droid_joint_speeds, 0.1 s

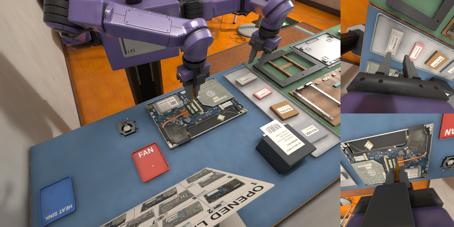R joints 127 -2 67 81 -21 -91 87, 442 96 941, 0 0 -100, 17 -99 0, 16. L joints 107 101 90 124 -34 -133 6, 350 429 922, 0 0 -100, 93 37 0, 34. Torso joints 632. Base. Camera 846 -97 1390, -60 16 -78, 31 95 -4

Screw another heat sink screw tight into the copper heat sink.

[-0.42, 0.13, 0.46, 0.02, -0.36, -0.43, -1.91, 1.00, 0.00, 0.01, -0.01, 0.01, -0.02, 0.02, -0.01, 0.64, 0.005, 0.000, 0.000, 0.00]
